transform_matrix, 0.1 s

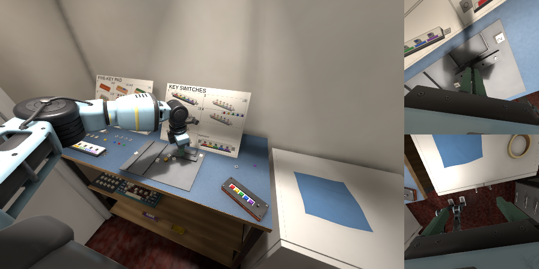R 415 -377 200, 0 0 -100, 0 -100 0, 110. L 587 258 36, 0 0 -100, -71 -71 0, 5. Base. Camera 195 28 470, 76 25 -60, 32 -95 0
right matrix: 1.000 -0.001 0.000 0.415 -0.001 -1.000 0.000 -0.377 0.000 0.000 -1.000 0.200; gripper: 0.110
left matrix: 0.709 -0.705 0.004 0.587 -0.705 -0.709 0.003 0.258 0.001 -0.005 -1.000 0.036; gripper: 0.005
base: 0.000 0.000 0.000

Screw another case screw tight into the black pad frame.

right matrix: 1.000 -0.001 0.000 0.415 -0.001 -1.000 0.000 -0.378 0.000 0.000 -1.000 0.200
left matrix: 0.819 -0.573 0.003 0.583 -0.573 -0.819 0.003 0.242 0.000 -0.004 -1.000 0.052; gripper: 0.000
